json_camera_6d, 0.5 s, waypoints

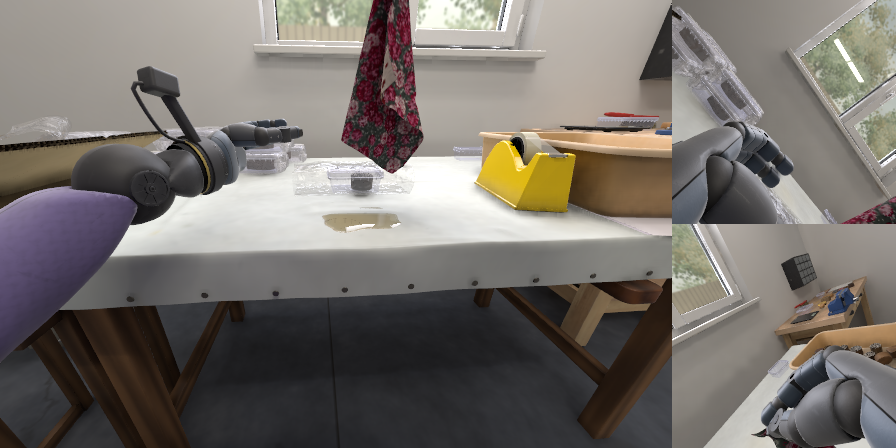R 70 -342 311, -27 6 96, 96 -11 28, 0, tips 17 39 106, 26 42 108, 7 42 108. L -74 -133 358, 89 -28 36, 44 35 -82, 50, tips 17 -8 106, 26 -73 107, 7 -73 107. Head -5 23. Camera 909, 0 -92 -40
{"right": {"position": [0.070, -0.342, 0.311], "rotation": [-0.119, -0.993, 0.026, 0.955, -0.107, 0.276], "gripper": 0.000, "thumb": [0.017, 0.039, 0.106], "index": [0.026, 0.042, 0.108], "middle": [0.007, 0.042, 0.108]}, "left": {"position": [-0.074, -0.133, 0.358], "rotation": [-0.105, -0.893, -0.437, 0.443, 0.352, -0.825], "gripper": 0.050, "thumb": [0.017, -0.008, 0.106], "index": [0.026, -0.073, 0.107], "middle": [0.007, -0.073, 0.107]}, "head": [-0.080, 0.401]}

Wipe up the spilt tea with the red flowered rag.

{"right": {"position": [0.070, -0.342, 0.311], "rotation": [-0.119, -0.993, 0.026, 0.955, -0.107, 0.277], "gripper": 0.000, "thumb": [0.022, 0.072, 0.086], "index": [0.026, 0.019, 0.091], "middle": [0.007, 0.028, 0.099]}, "left": {"position": [-0.075, -0.133, 0.358], "rotation": [-0.105, -0.893, -0.437, 0.443, 0.352, -0.825], "gripper": 0.050, "thumb": [0.017, -0.007, 0.106], "index": [0.026, -0.073, 0.107], "middle": [0.007, -0.073, 0.107]}, "head": [-0.080, 0.404]}
